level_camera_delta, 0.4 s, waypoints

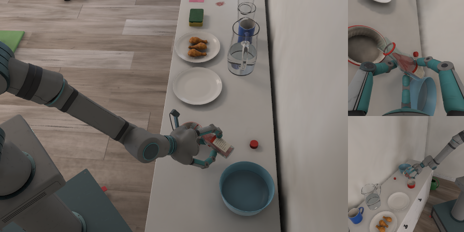R 59 989 577, 70 62 35, 67 -42 -61, 50, tips 0 -33 177, 37 20 178, -25 15 177. Camera 1868, -5 81 58, 100 7 0

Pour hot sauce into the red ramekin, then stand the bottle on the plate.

R508491508483485491482t500509497i481490494m510494496
